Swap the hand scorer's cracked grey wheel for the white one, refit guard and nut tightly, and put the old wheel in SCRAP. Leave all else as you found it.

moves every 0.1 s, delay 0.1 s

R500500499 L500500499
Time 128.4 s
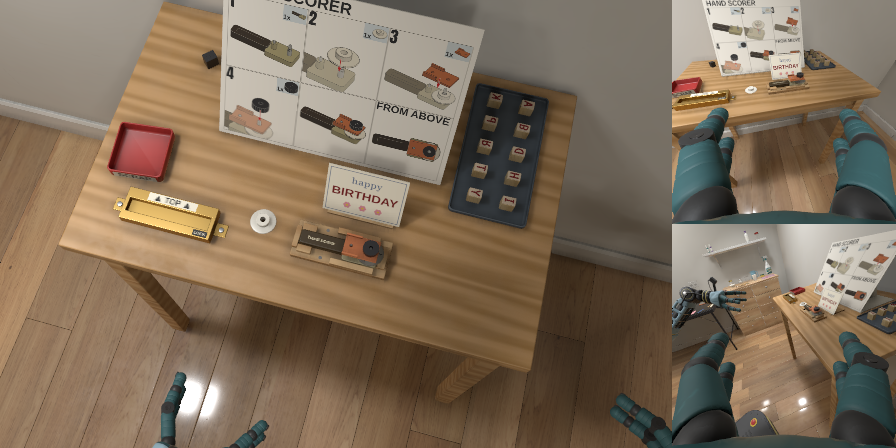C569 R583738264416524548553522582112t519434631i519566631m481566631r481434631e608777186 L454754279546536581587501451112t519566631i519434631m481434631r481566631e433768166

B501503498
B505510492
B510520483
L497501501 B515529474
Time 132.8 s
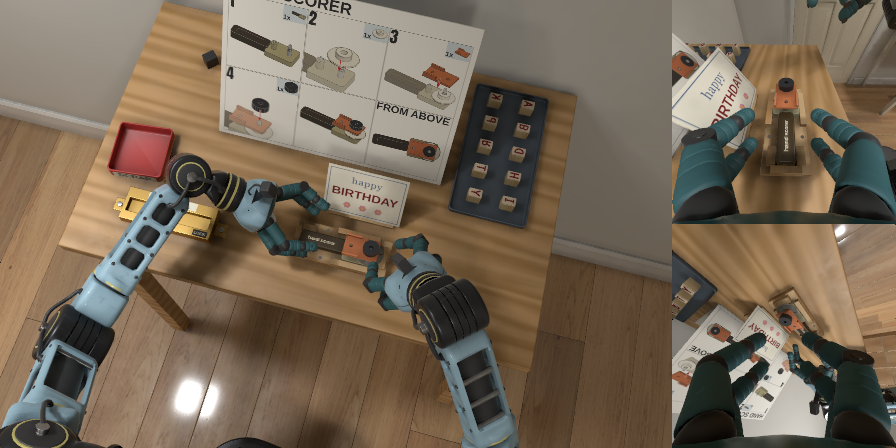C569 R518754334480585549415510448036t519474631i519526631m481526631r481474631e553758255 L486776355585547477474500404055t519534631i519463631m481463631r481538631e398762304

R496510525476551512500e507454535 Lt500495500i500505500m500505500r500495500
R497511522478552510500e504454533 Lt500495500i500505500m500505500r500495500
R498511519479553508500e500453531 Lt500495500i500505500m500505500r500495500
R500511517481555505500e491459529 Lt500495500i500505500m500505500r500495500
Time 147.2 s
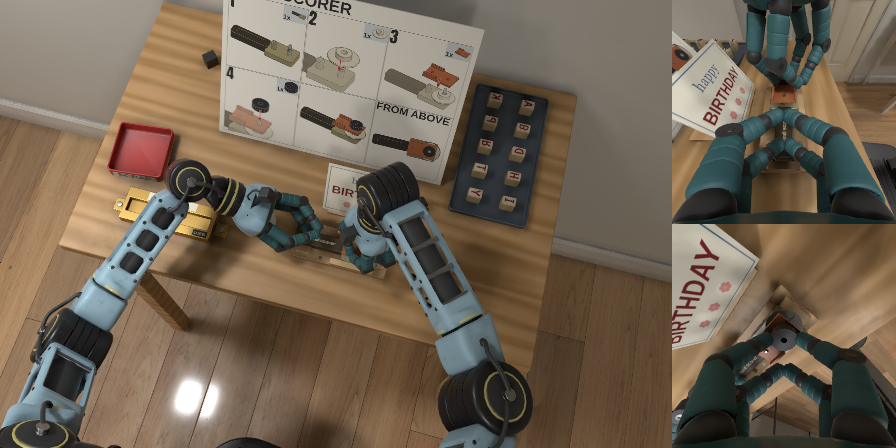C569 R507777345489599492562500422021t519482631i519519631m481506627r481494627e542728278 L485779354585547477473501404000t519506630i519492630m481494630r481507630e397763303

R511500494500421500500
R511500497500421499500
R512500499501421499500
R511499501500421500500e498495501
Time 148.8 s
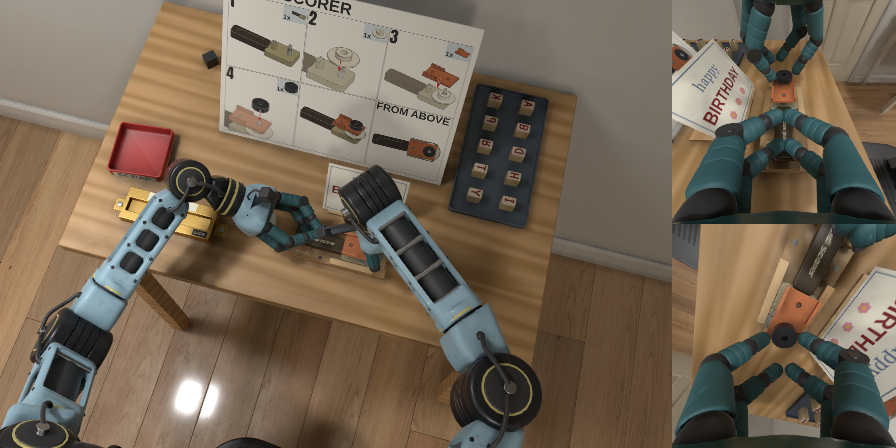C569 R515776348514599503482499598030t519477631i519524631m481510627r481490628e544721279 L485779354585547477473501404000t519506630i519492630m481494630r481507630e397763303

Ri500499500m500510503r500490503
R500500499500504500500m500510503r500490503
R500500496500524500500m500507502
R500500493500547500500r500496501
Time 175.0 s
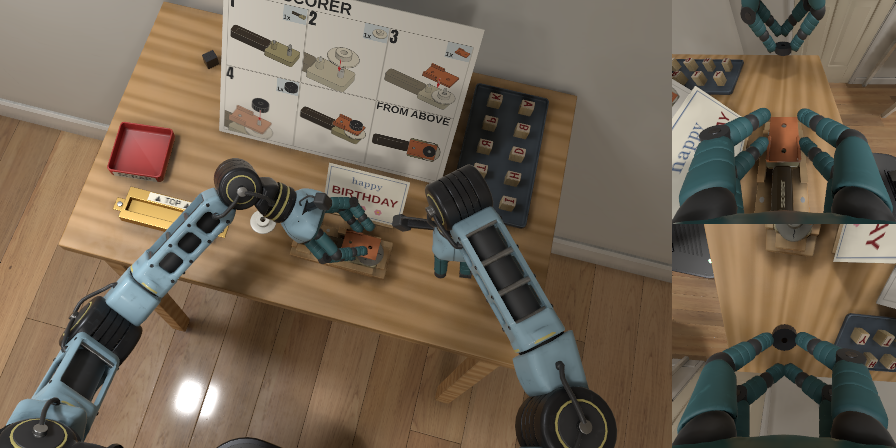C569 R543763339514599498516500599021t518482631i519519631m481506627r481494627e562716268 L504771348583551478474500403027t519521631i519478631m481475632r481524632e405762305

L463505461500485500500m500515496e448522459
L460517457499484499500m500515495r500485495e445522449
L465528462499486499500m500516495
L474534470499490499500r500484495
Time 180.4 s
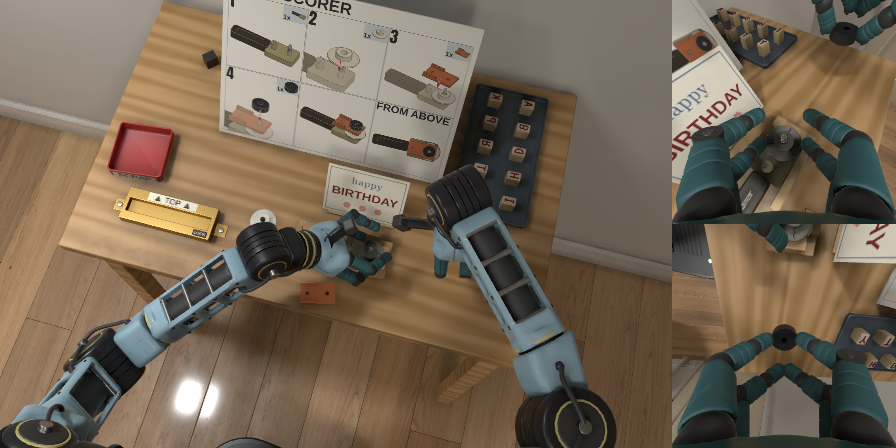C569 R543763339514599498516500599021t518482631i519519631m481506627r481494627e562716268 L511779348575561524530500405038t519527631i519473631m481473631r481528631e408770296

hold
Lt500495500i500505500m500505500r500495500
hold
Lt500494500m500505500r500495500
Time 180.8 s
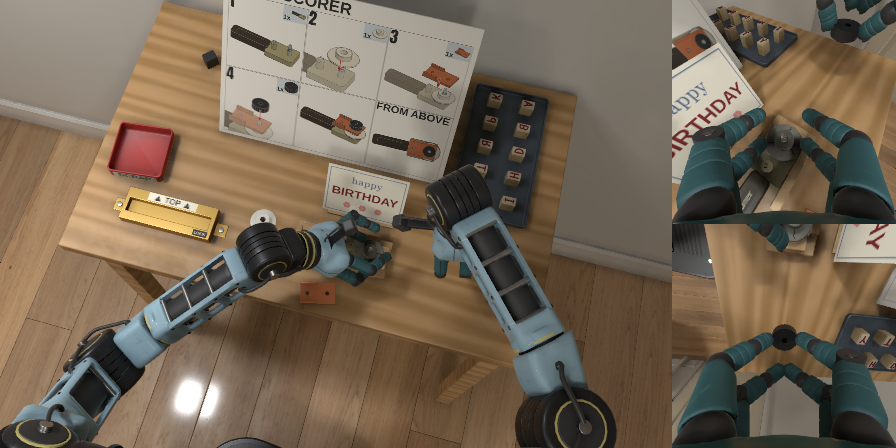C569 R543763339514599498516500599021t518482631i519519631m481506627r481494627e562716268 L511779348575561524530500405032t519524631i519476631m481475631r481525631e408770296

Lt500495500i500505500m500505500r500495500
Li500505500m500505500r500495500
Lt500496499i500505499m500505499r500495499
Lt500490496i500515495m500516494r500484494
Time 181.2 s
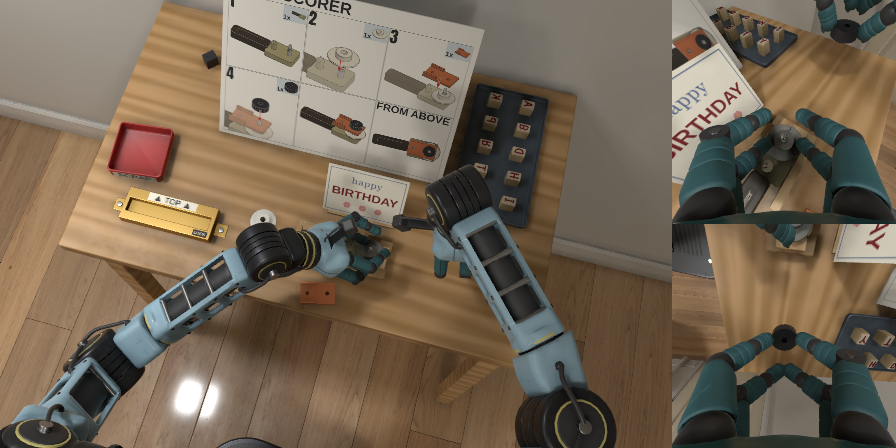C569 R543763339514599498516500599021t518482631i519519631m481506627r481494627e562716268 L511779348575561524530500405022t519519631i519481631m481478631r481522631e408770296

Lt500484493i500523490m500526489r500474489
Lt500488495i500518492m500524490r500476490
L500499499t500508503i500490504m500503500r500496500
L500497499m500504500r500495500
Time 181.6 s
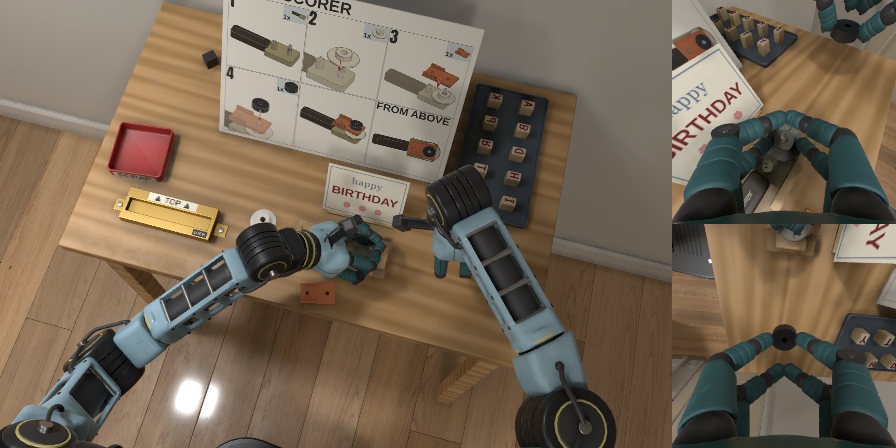C569 R543763339514599498516500599021t518482631i519519631m481506627r481494627e562716268 L511779348575561524530500405000t519509627i519494626m481479631r481522631e408770296

L500494499m500505500
L500491499r500494499
L500489499m500506499
L499488499m500503499
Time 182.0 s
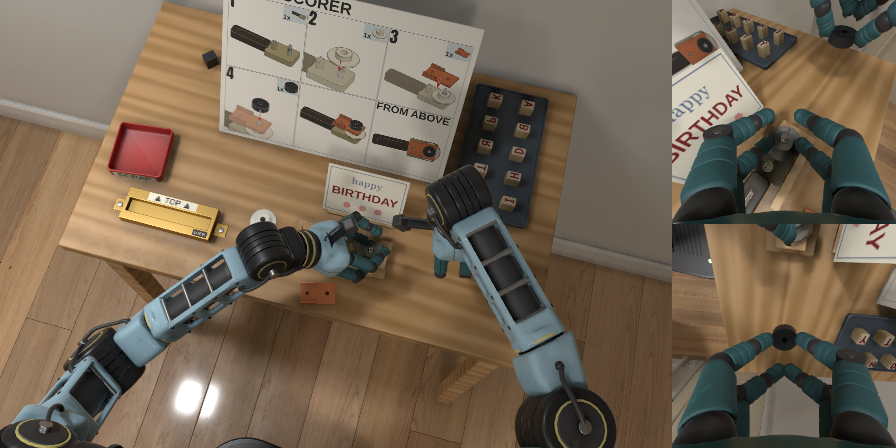C569 R543763339514599498516500599021t518482631i519519631m481506627r481494627e562716268 L511777348575561524530500405020t519518631i519482631m481482632r481518631e408769297

L499486499m500500499r500500499
L499485500m500498500r500502500
L500486500
L500489499
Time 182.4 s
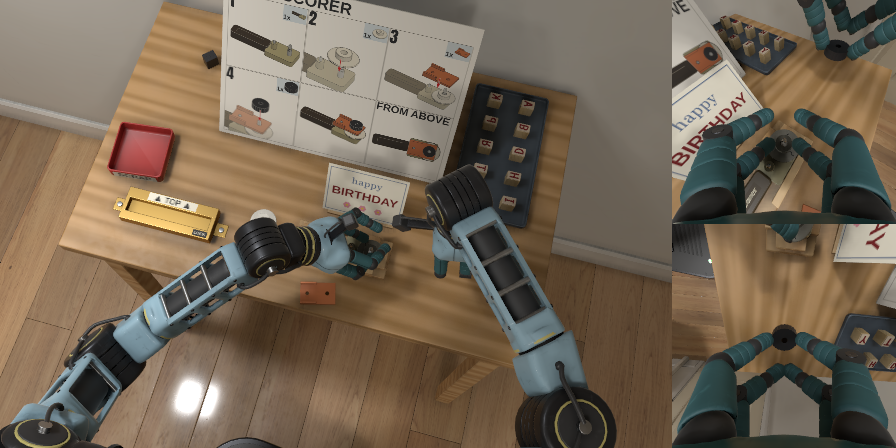C569 R543763339514599498516500599021t518482631i519519631m481506627r481494627e562716268 L511773348575561524530500405020t519518631i519482631m481482631r481518631e408768298

hold
hold
hold
hold
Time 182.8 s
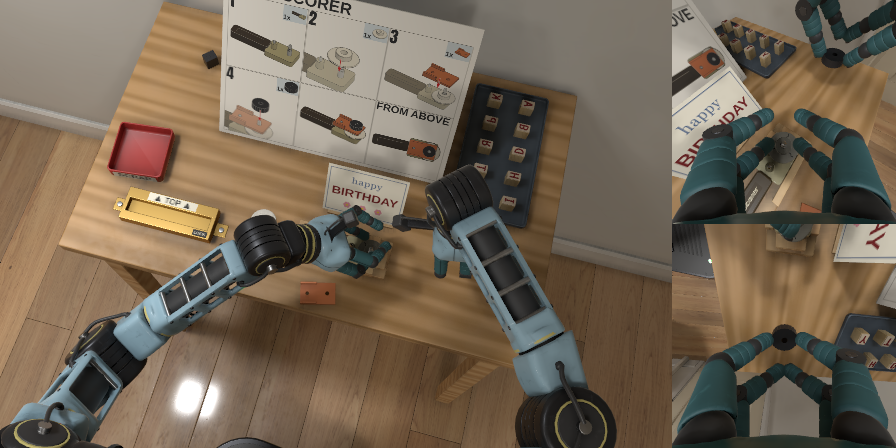C569 R543763339514599498516500599021t518482631i519519631m481506627r481494627e562716268 L511771348575561524530500405020t519518631i519482631m481482631r481518631e409768299

Lt500507500i500493500m500494500r500507500
Lt500510500i500491500m500491500r500509500
Li500492500r500508500
hold
hold
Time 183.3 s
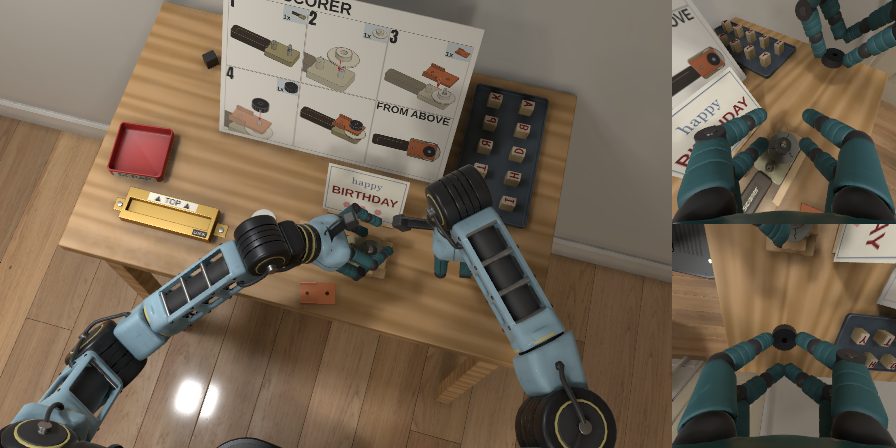C569 R543763339514599498516500599021t518482631i519519631m481506627r481494627e562716268 L511771348575561524530500405039t519528631i519473631m481473631r481527631e409768299

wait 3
Ri500477490 L499505500
L500511500
L500516500
L500518499
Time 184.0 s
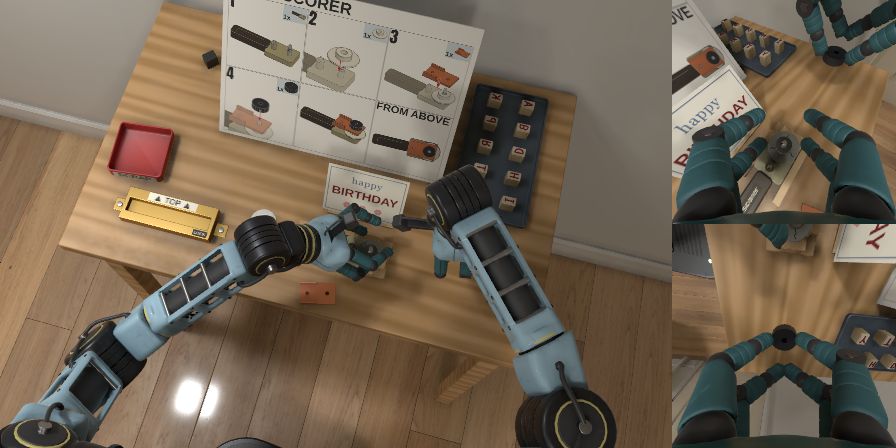C569 R543763339514599498516500599021t518482631i519519631m481506627r481494627e562716268 L511773348575561524530500405039t519528631i519473631m481473631r481527631e408768298

L499517499
L499514499e500505493
L499509499501500500500
hold
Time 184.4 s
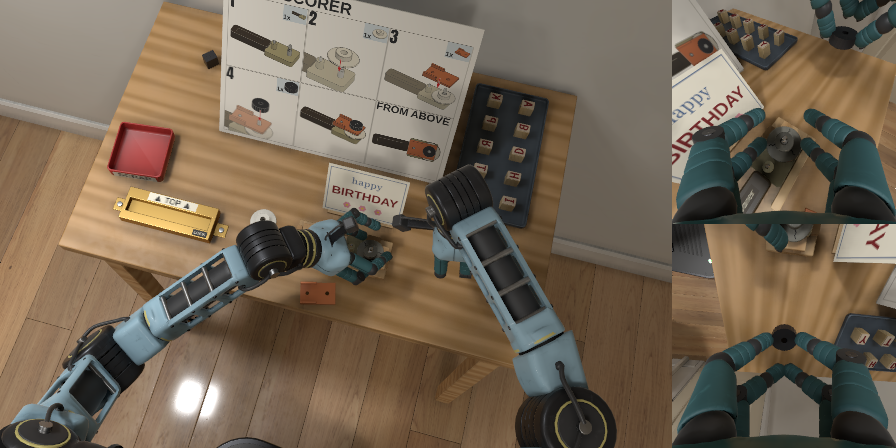C569 R543763339514599498516500599021t518482631i519519631m481506627r481494627e562716268 L511779348575561524530500405039t519528631i519473631m481473631r481527631e408770296

hold
hold
hold
Lt500490500i500505500m500505500r500495500
hold
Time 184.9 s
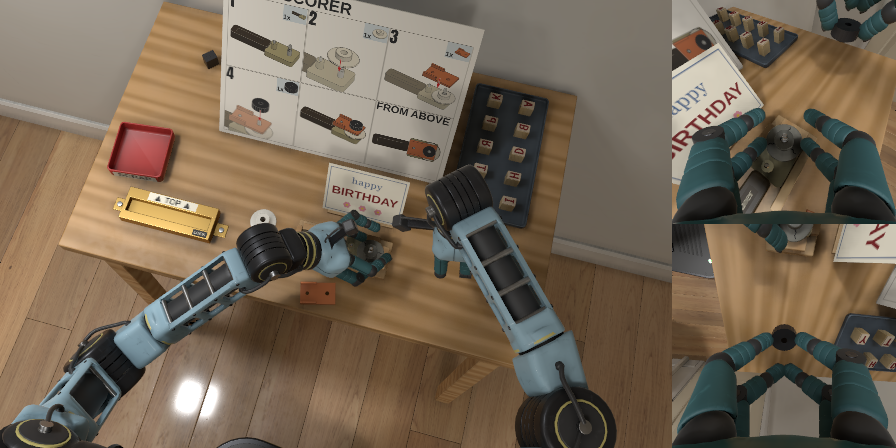C569 R543763339514599498516500599021t518482631i519519631m481506627r481494627e562716268 L511779348575561524530501405036t519526631i519473631m481473631r481527631e408770296

Lt500496500i500505500m500505500r500495500
Lt500497500i500505500m500505500r500501500
Li500505500m500506500
Li500504499m500505499r500495499
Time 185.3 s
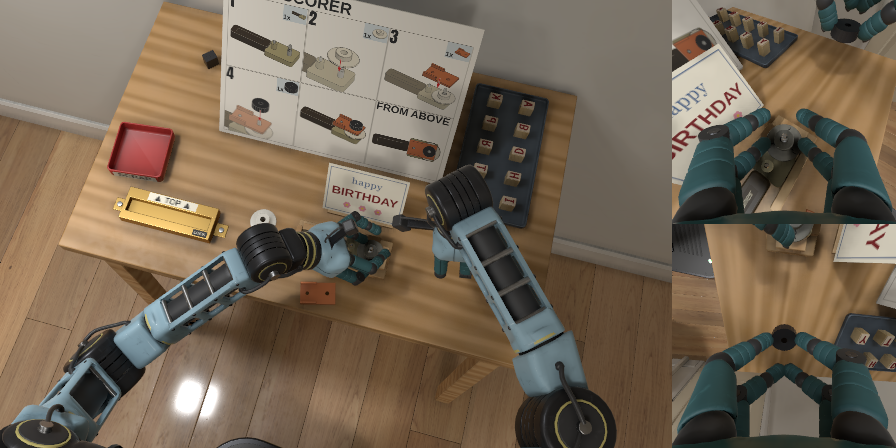C569 R543763339514599498516500599021t518482631i519519631m481506627r481494627e562716268 L511779348575561524530501405023t519519631i519480631m481479631r481525631e408770296

Lt500488495i500519492m500520492r500477492
Lt500478490i500532483m500534482r500462483
Lt500478489i500532481m500537479r500461479
Lt500490495i500516491m500533482r500465483
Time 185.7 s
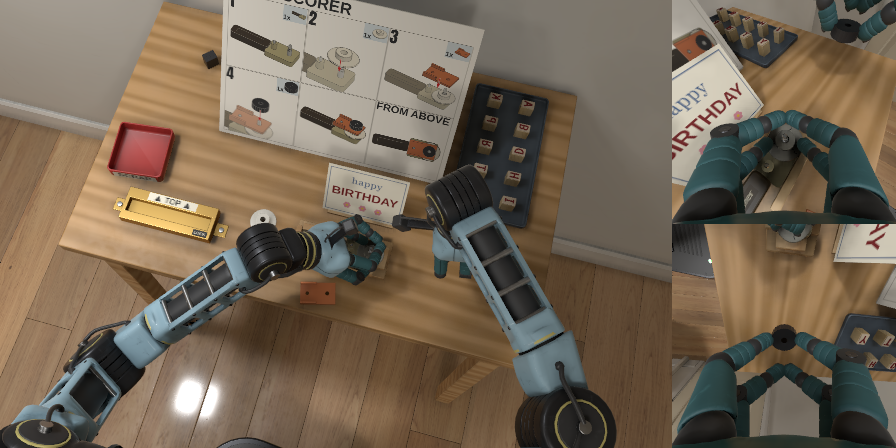C569 R543763339514599498516500599021t518482631i519519631m481506627r481494627e562716268 L511779348575561524530501405000t519507626i519497625m481480631r481523631e408770296

L500499500t500511505i500485506m500503500r500494500
Lt500512505m500504500r500493500
L500496500r500491500
L500494499i500492503m500505499r500491499
L500491499t500501500m500506498r500490498
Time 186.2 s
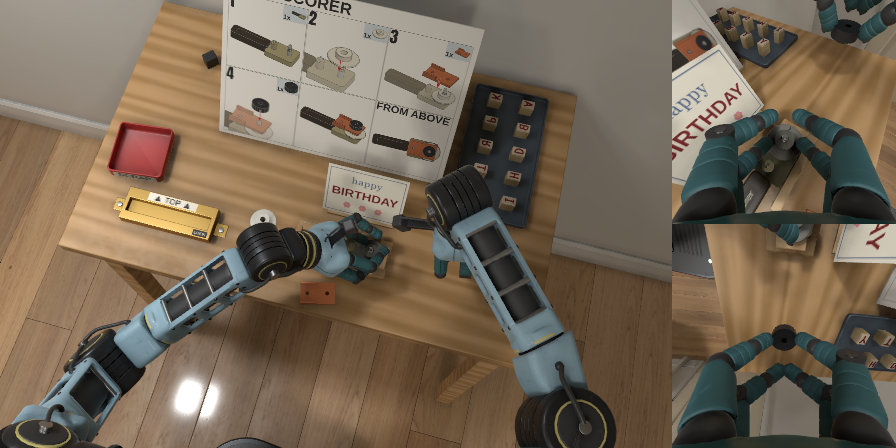C569 R543763339514599498516500599021t518482631i519519631m481506627r481494627e562716268 L511779348575561524530500405018t519518631i519484630m481479632r481522632e408770296

L500490499i500499501m500507498r500490498
L500488499t500499500m500508498r500489497
L500486500r500489497
L500485500m500509498r500488497
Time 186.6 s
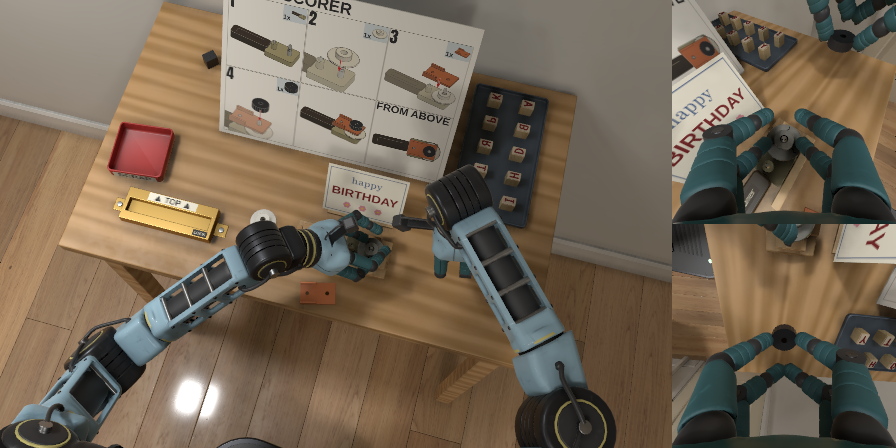C569 R543763339514599498516500599021t518482631i519519631m481506627r481494627e562716268 L511776348575561524530500405020t519518631i519482631m481478632r481521633e408769298

L499486499m500510497r500488496
L499489499m500511497r500487496
Lm500512496
Lm500513496r500486495
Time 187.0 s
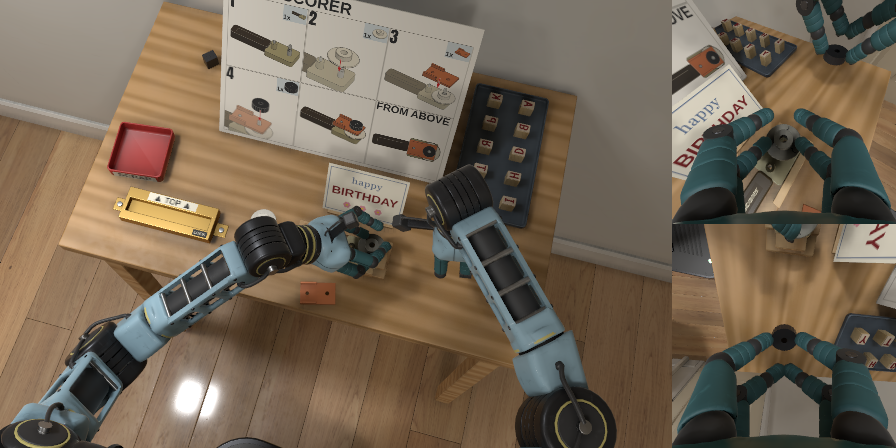C569 R543763339514599498516500599021t518482631i519519631m481506627r481494627e562716268 L511772348575561524530501405020t519518631i519482631m481478632r481521632e409768299

Lm500514496
Lm500515495r500485494
hold
L499499498m500516494r500484494
L499497492m500517494r500484494
L498495484500501500500m500518494
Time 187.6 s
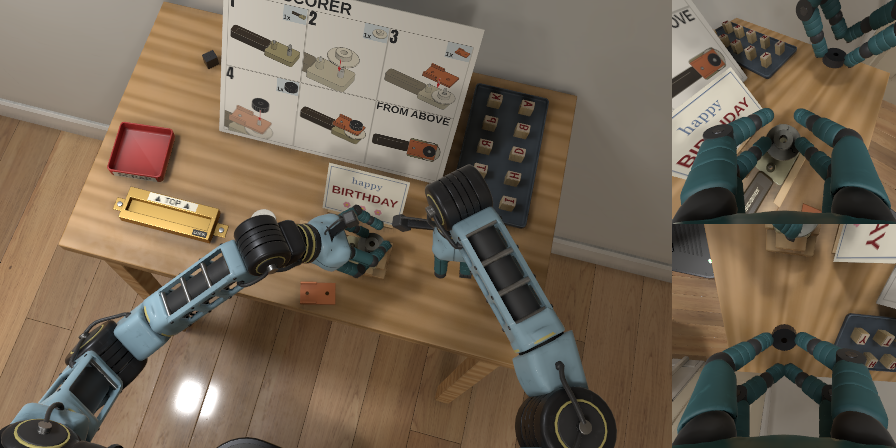C569 R543763339514599498516500599021t518482631i519519631m481506627r481494627e562716268 L511771348575561524530501405020t519518631i519482631m481478632r481521632e409768299

L495497467500503500500m500519493r500483493e493507489
L493502453499505500500r500482493e487511482
L493517449499506500500m500513495r500490496e483514476
L494530455499506500500m500494502r500506503e481514474
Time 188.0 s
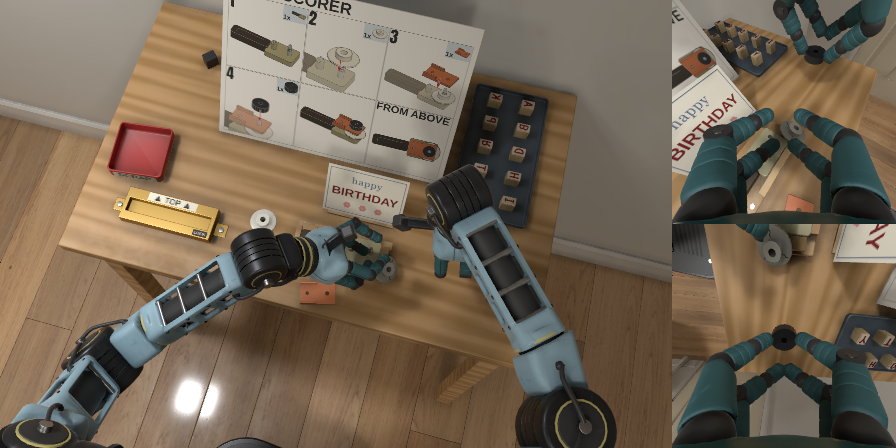C569 R543763339514599498516500599021t518482631i519519631m481506627r481494627e562716268 L510771340576561523528500404020t519518631i519482631m481491628r481508627e407770296

L496537470m500490504r500510504
L497534483m500490504
L498526493500501500500m500494502r500506502
L499518497
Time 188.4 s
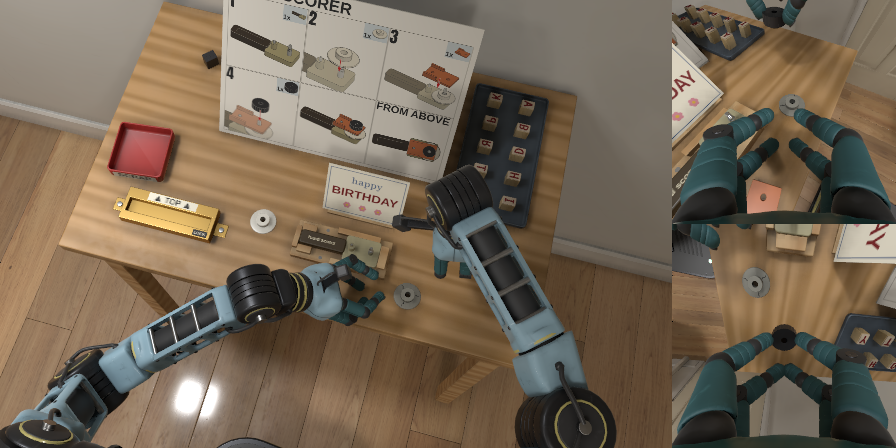C569 R543763339514599498516500599021t518482631i519519631m481506627r481494627e562716269 L509781328577561518523500403020t519518631i519482631m481484631r481515630e400774288

hold
Lt500506500i500495500m500493500r500507500
Lt500511500i500490500m500489500r500511500
L500499499m500490500
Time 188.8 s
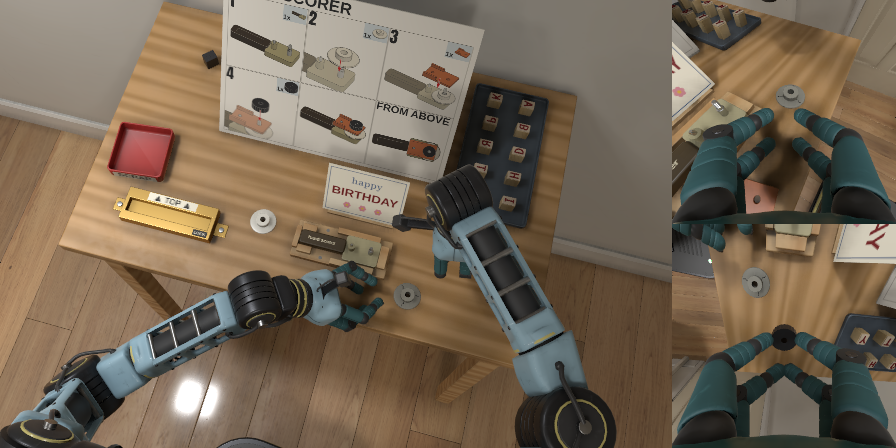C569 R543763339514599498516500599021t518482631i519519631m481506627r481494627e562716269 L509785328577561518523500403025t519521631i519480631m481480631r481520631e400774287

hold
hold
hold
hold
L499499499
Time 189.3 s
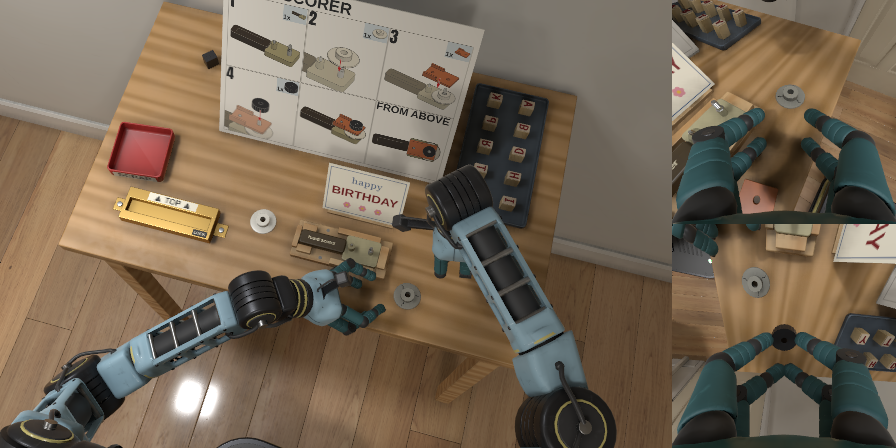C569 R543763339514599498516500599021t518482631i519519631m481506627r481494627e562716268 L509785328577561518523500403040t519529631i519472631m481472631r481528631e400774287

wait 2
L499493499
L499486500
L495480501
L488477502500499500500t500499500i500502500m500502500r500498500
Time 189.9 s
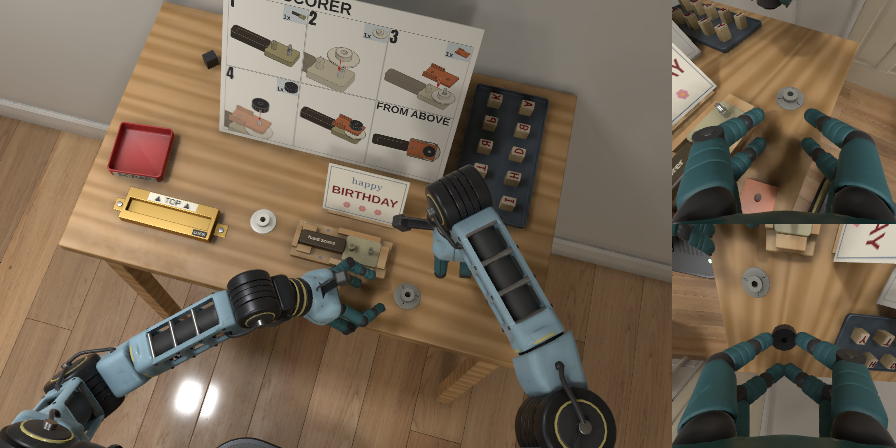C569 R543763339514599498516500599021t518482631i519519631m481506627r481494627e562716268 L508782328577561518523500403040t519529631i519472631m481472631r481528631e400774288

L476479505500496500500i500501500m500501500r500499500
L464483508500492501500e478498496
L449489515499489501500e467497491
L437492524499486502500e459494488
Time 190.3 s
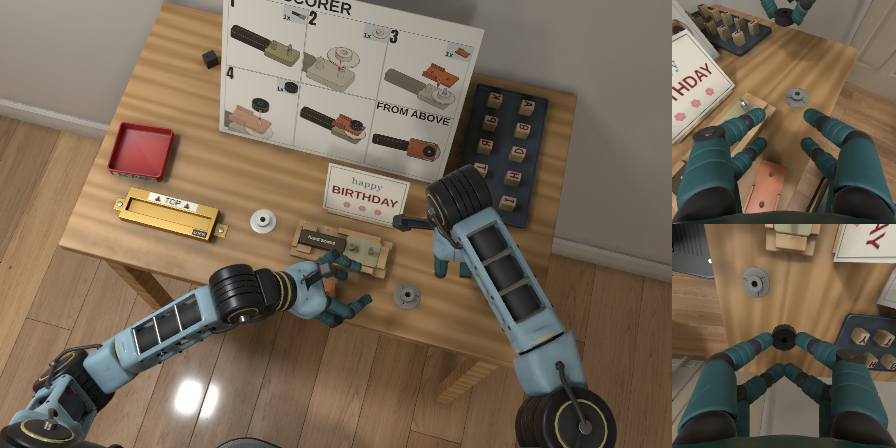C569 R543763339514599498516500599021t518482631i519519631m481506627r481494627e562716268 L499776331575562523529500404039t519528631i519473631m481473631r481527631e394773288

L433495537499484502500e458490492
L435495548499482503500e465487497
L442497559499482503500e476487504
L448498564499482503500e486489509
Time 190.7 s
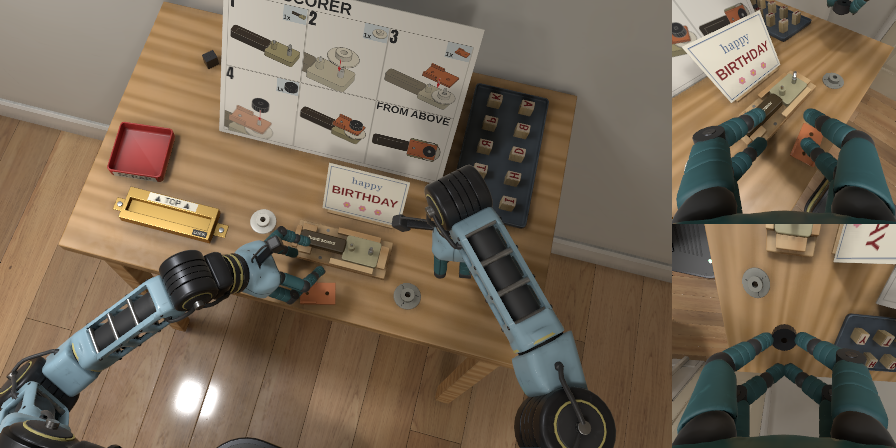C569 R543763339514599498516500599021t518482631i519519631m481506627r481494627e562715268 L478774345569564535546499411039t519528631i519473631m481473631r481527631e382769286

L457503560500484502500
L465508551500486502500
L476513536
L485515522
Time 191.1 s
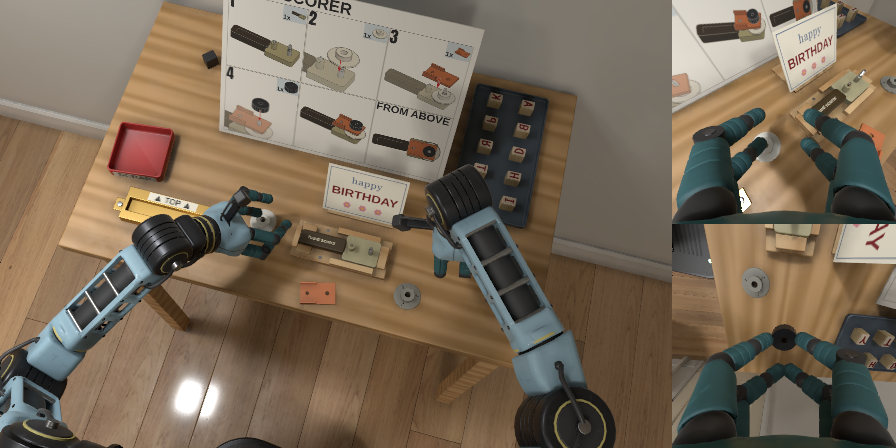C569 R543763339514599498516500599021t518482631i519519631m481506627r481494627e562716268 L467777362562565544559499419039t519528631i519473631m481473631r481527631e380767289

L493512511
hold
hold
hold
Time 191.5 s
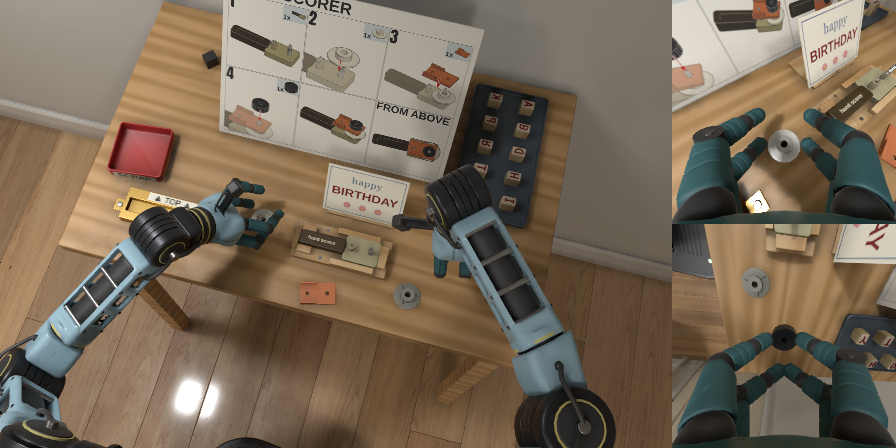C569 R543763339514599498516500599021t518482631i519519631m481506627r481494627e562716268 L465780365561565545560500420039t519528631i519473631m481473631r481527631e379767289

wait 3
L500503498
L500507498
L500511498
L500512498
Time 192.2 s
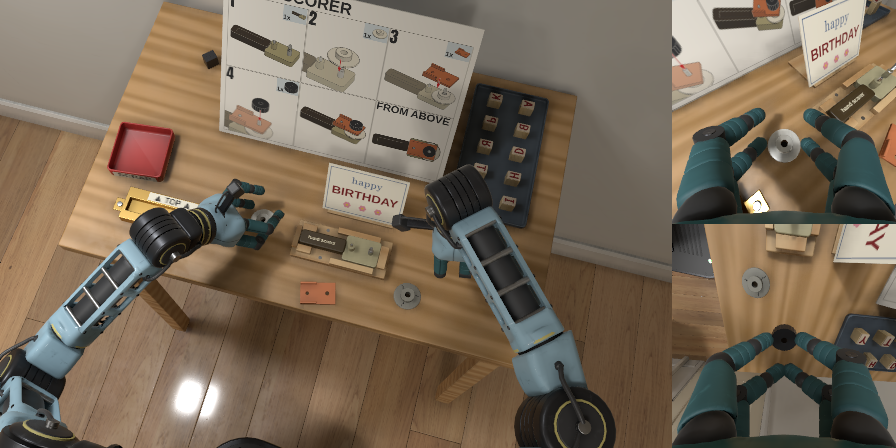C569 R543763339514599498516500599021t518482631i519519631m481506627r481494627e562716269 L465781365560565545560500420039t519528631i519473631m481473631r481527631e379767288

L500511498
L500510498
L500506499
hold
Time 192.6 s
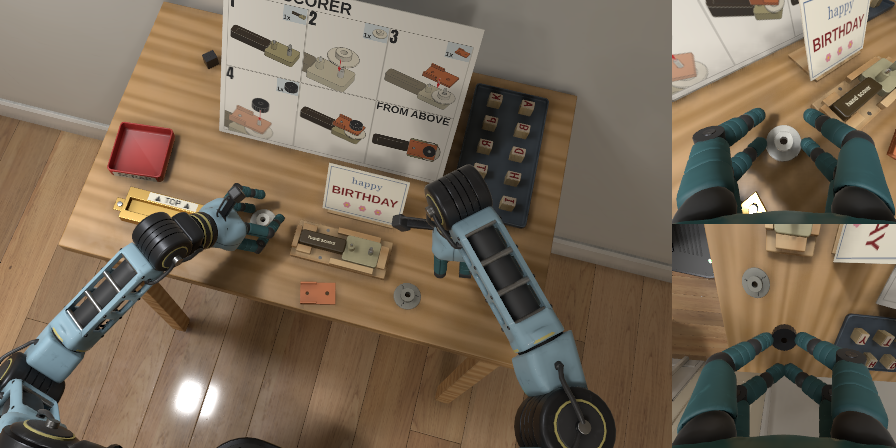C569 R543763339514599498516500599021t518482631i519519631m481506627r481494627e562716269 L465785365561565545560500420039t519528631i519473631m481473631r481527631e379768287

hold
L500500499
Lt500495500i500506500m500505500r500495500
hold
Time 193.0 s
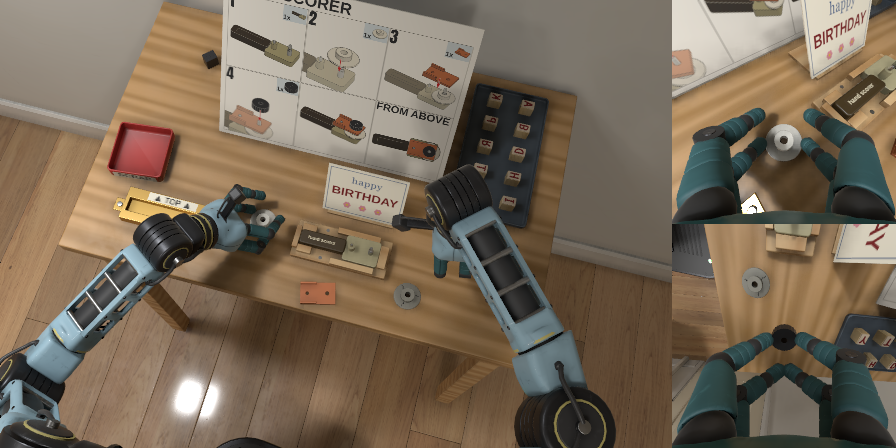C569 R543763339514599498516500599021t518482631i519519631m481506627r481494627e562716269 L465785365561565545560500420038t519528631i519473631m481473631r481527631e379768287

Lt500495500i500506500m500505500r500495500
Lt500495500i500505500m500505500r500495500
Lt500499500i500502500m500501500r500499500
Lt500491497i500514495m500514496r500486496
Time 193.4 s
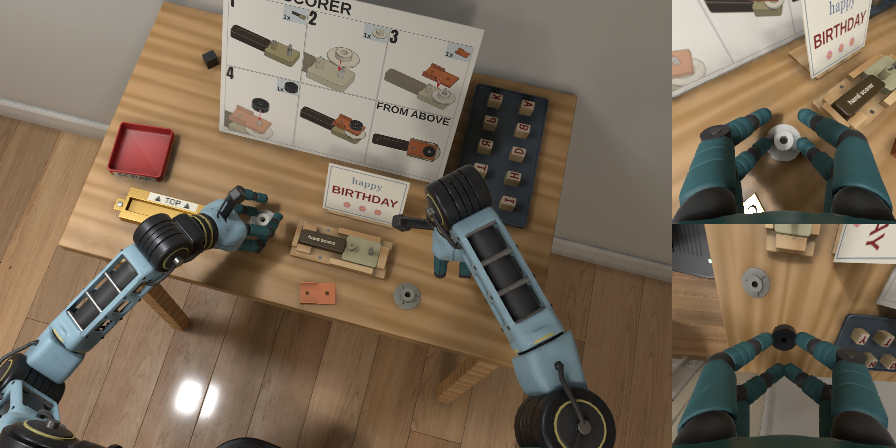C569 R543763339514599498516500599021t518482631i519519631m481506627r481494627e562716269 L465785365561565545560500420024t519521631i519480631m481478631r481522631e379768287

Lt500483493i500526488m500527489r500473488
Lt500479490i500532482m500535482r500465482
Lt500488495i500519490m500532485r500468485
Lt500510505i500484507m500504500r500496500
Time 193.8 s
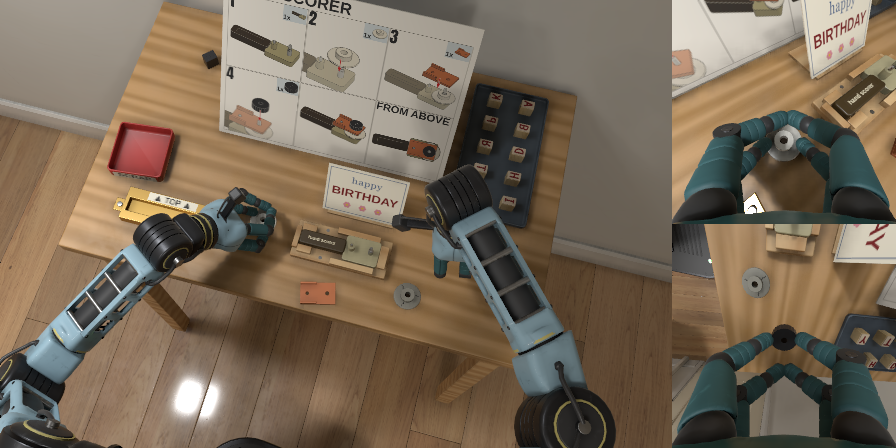C569 R543763339514599498516500599021t518482631i519519631m481506627r481494627e562716269 L465785365560565545560500420000t519508626i519498624m481478631r481522631e379768287

Lt500511505i500483507
L500498499m500505500r500495500
L500497499r500494499
L500494499m500506499
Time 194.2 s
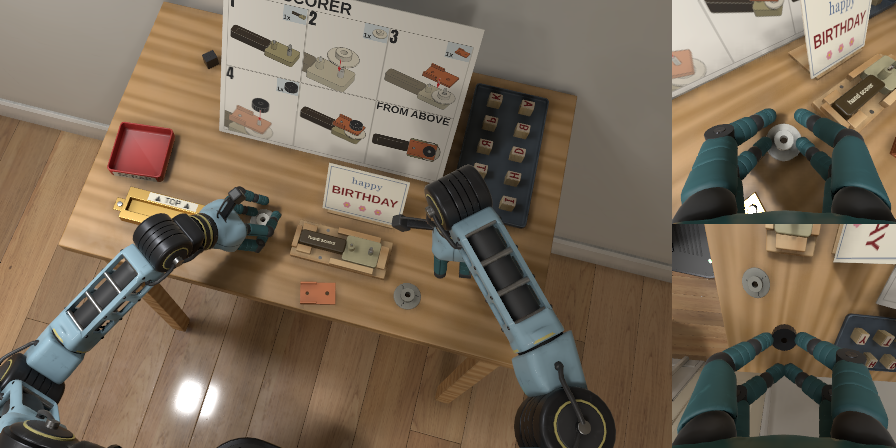C569 R543763339514599498516500599021t518482631i519519631m481506627r481494627e562716269 L465785365560566545560500420019t519519631i519483631m481478632r481522632e379768287

L500491499t500499500i500499500m500507498r500493498
L500488499t500499500r500493498
Rt500514495i500478491 L500487499501500499500m500501499r500499499e503500502
L500488499m500498500r500502500
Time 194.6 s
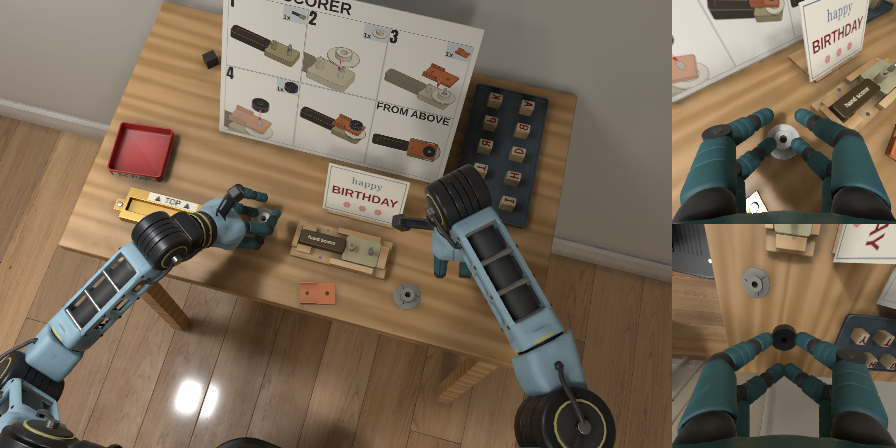C569 R543763339514599498516500599021t518482631i519519631m481506627r481494627e562716269 L465782365561565546560500420021t519518631i519481631m481484630r481516630e379767288

L500491499
hold
hold
hold
